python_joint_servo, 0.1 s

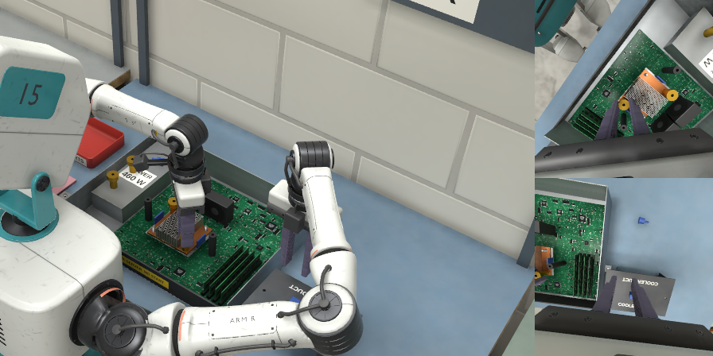R joints 124 59 -106 103 -70 99 -138, 428 -306 100, 0 0 -100, 3 -100 0, 34. L joints 104 1 -87 87 -76 94 -134, 388 -70 53, 0 0 -100, 65 76 0, 23. Torso joints 217. Base. Camera -529 -819 1265, 64 40 -66, 58 -81 7
right.servo_j([2.156, 1.026, -1.842, 1.795, -1.225, 1.731, -2.414])
right.gripper.move(0.034)
left.servo_j([1.822, 0.020, -1.523, 1.518, -1.324, 1.637, -2.336])
left.gripper.move(0.023)
torso.move(0.217)
base.move(0.000, 0.000, 0.000)

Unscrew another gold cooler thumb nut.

right.servo_j([2.155, 1.028, -1.843, 1.797, -1.227, 1.729, -2.414])
left.servo_j([1.863, 0.018, -1.567, 1.517, -1.281, 1.598, -1.900])
left.gripper.move(0.000)
torso.move(0.218)
